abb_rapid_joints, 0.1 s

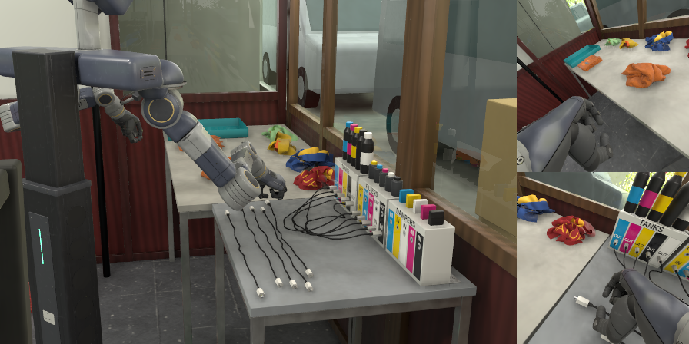R joints 51 42 -83 85 9 -64 87, 587 -223 35, 24 27 -93, 74 -67 0, 7, tips 17 31 107, 18 63 108, 7 44 74, -10 40 66, -22 39 60. L joints 79 69 -88 123 44 -75 72, 452 267 195, 11 -23 -97, -91 -42 0, 7, tips 18 -31 106, 18 -63 108, 7 -44 74, -10 -40 66, -21 -40 59. Torso joints 607. Base. Camera -1058 -1282 692, 80 54 -28, 56 -83 0
T_ROB_R: MoveAbsJ [51.2,41.8,-82.9,85.5,8.6,-63.8,87.5], vmax, fine, tool0;
T_ROB_R: g_MoveTo 7.3;
T_ROB_R: Set_thumb [17.5,31.0,106.7];
T_ROB_R: Set_index [17.7,63.0,107.8];
T_ROB_R: Set_middle [6.5,43.5,74.4];
T_ROB_R: Set_ring [-9.7,40.1,66.1];
T_ROB_R: Set_little [-21.7,39.2,59.9];
T_ROB_L: MoveAbsJ [79.2,69.3,-88.3,123.3,43.9,-75.5,72.3], vmax, fine, tool0;
T_ROB_L: g_MoveTo 7.2;
T_ROB_L: Set_thumb [17.7,-31.3,106.1];
T_ROB_L: Set_index [17.8,-63.3,107.7];
T_ROB_L: Set_middle [6.7,-43.8,74.0];
T_ROB_L: Set_ring [-10.2,-40.0,66.1];
T_ROB_L: Set_little [-21.0,-39.5,59.1];
Set_torso [606.9];
Set_base [0.0,0.0,0.0];

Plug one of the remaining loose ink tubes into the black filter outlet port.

T_ROB_R: MoveAbsJ [51.2,41.3,-83.1,84.7,7.7,-62.9,88.6], vmax, fine, tool0;
T_ROB_R: g_MoveTo 7.5;
T_ROB_R: Set_index [17.2,63.4,108.2];
T_ROB_R: Set_middle [6.5,44.1,73.8];
T_ROB_R: Set_ring [-9.7,40.1,65.5];
T_ROB_R: Set_little [-21.5,39.2,60.0];
T_ROB_L: MoveAbsJ [79.3,69.1,-88.5,123.3,43.7,-75.3,72.2], vmax, fine, tool0;
T_ROB_L: g_MoveTo 6.9;
T_ROB_L: Set_thumb [17.6,-30.8,106.0];
T_ROB_L: Set_index [18.2,-63.5,108.3];
T_ROB_L: Set_middle [6.6,-43.5,73.2];
T_ROB_L: Set_ring [-10.2,-40.0,66.0];
T_ROB_L: Set_little [-21.5,-39.6,58.6];
Set_torso [607.9];
Set_base [0.0,-0.1,0.0];
